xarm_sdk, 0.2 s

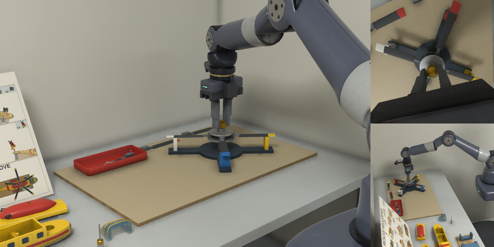R 696 -121 94, 1 0 -100, 7 -100 0, 27. Base. Camera -384 719 533, 79 -53 -31, -56 -83 -1
arm.set_servo_cartesian([696.3, -120.5, 94.3, 179.9, -0.3, 4.1])
arm.set_gripper_position(207)
base.move(0.0, 0.0, 0.0)

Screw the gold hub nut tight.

arm.set_servo_cartesian([696.4, -119.9, 93.5, 179.9, -0.2, 1.4])
arm.set_gripper_position(3)
base.move(-0.2, -0.1, 0.0)
